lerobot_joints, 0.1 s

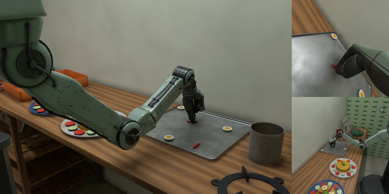R joints 17 39 79 8 -81 -24, 784 -172 24, 2 -14 -99, 99 11 0, 0, tips 19 44 148, 22 65 150, 8 53 88, -13 48 78. Torso joints 523. Base. Camera -354 -586 547, 82 47 -33, 49 -87 -4
{"j1.pos": 16.6, "j2.pos": 39.2, "j3.pos": 78.9, "j4.pos": 7.7, "j5.pos": -81.0, "j6.pos": -24.4, "grip.pos": 0, "thumb_x.pos": 19.3, "thumb_y.pos": 43.9, "thumb_z.pos": 148.5, "index_x.pos": 22.0, "index_y.pos": 65.3, "index_z.pos": 149.9, "middle_x.pos": 7.8, "middle_y.pos": 52.7, "middle_z.pos": 87.6, "ring_x.pos": -13.3, "ring_y.pos": 48.3, "ring_z.pos": 77.8, "t1.pos": 523.3, "forward.pos": 0.0, "left.pos": 0.0, "turn_left.pos": 0.0}

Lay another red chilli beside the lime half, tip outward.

{"j1.pos": 16.6, "j2.pos": 39.7, "j3.pos": 79.6, "j4.pos": 7.7, "j5.pos": -82.1, "j6.pos": -24.3, "grip.pos": 0, "thumb_x.pos": 20.3, "thumb_y.pos": 48.7, "thumb_z.pos": 147.6, "index_x.pos": 22.9, "index_y.pos": 62.3, "index_z.pos": 149.4, "middle_x.pos": 7.8, "middle_y.pos": 52.6, "middle_z.pos": 85.5, "ring_x.pos": -13.3, "ring_y.pos": 49.3, "ring_z.pos": 74.8, "t1.pos": 523.4, "forward.pos": 0.2, "left.pos": 0.0, "turn_left.pos": 0.0}
